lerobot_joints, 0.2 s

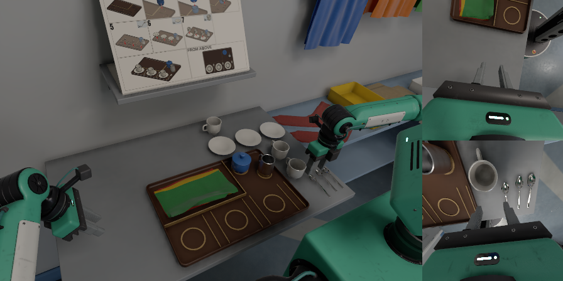R joints 112 55 -101 134 -77 86 -103, 403 -210 96, 1 1 -100, 0 -100 -1, 49. L joints 71 90 -56 103 122 -96 -71, 443 487 156, 1 -49 -87, -100 0 -1, 30. Torso joints 476. Base. Camera 0 461 774, 65 -39 -65, -46 -88 8
{"right_j1.pos": 111.9, "right_j2.pos": 55.4, "right_j3.pos": -101.4, "right_j4.pos": 134.1, "right_j5.pos": -76.8, "right_j6.pos": 85.9, "right_j7.pos": -103.1, "right_grip.pos": 45, "left_j1.pos": 71.0, "left_j2.pos": 90.4, "left_j3.pos": -55.6, "left_j4.pos": 103.2, "left_j5.pos": 122.1, "left_j6.pos": -96.1, "left_j7.pos": -71.3, "left_grip.pos": 27, "t1.pos": 476.4, "forward.pos": 0.0, "left.pos": 0.0, "turn_left.pos": 0.0}

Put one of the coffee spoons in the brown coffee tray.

{"right_j1.pos": 109.9, "right_j2.pos": 61.6, "right_j3.pos": -102.9, "right_j4.pos": 136.9, "right_j5.pos": -80.3, "right_j6.pos": 86.3, "right_j7.pos": -106.2, "right_grip.pos": 42, "left_j1.pos": 71.0, "left_j2.pos": 90.4, "left_j3.pos": -55.6, "left_j4.pos": 103.2, "left_j5.pos": 122.0, "left_j6.pos": -96.1, "left_j7.pos": -71.4, "left_grip.pos": 27, "t1.pos": 476.5, "forward.pos": 0.0, "left.pos": -0.1, "turn_left.pos": 0.0}
